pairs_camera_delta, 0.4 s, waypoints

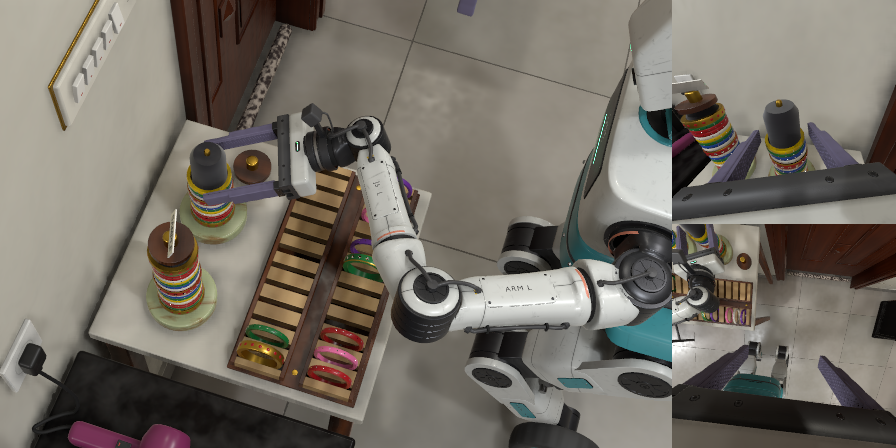R 216 -377 1484, -6 46 89, 33 -83 45, 128. L -198 -84 1582, -96 17 23, -5 -89 45, 87. Base. Camera 1531, 6 -46 -89

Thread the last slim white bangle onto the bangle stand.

L: position x=+66 y=-5 z=-1 rotation rx=+13.7 ry=+10.1 rz=-18.1 | base forward=+0 left=+0 turn_left=+0.0
